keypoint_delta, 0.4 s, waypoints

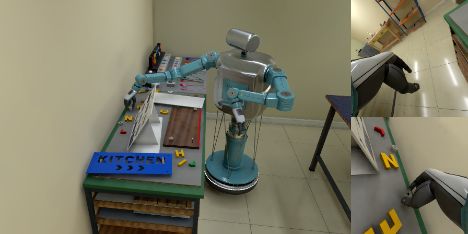R -307 963 1769, 0 100 1, -83 0 -56, 10, tips 16 29 124, 15 63 125, 7 44 68. L 380 883 1363, 0 100 0, -35 0 94, 24, tips 16 -19 125, 15 -74 126, 7 -43 74. Base. Camera 1820, 1 50 86, 100 -2 0

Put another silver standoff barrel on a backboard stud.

R560472499490500498512500501t501515496i502486495m500500497 L500500500499500505502500496t500500500m500499499 B500500500
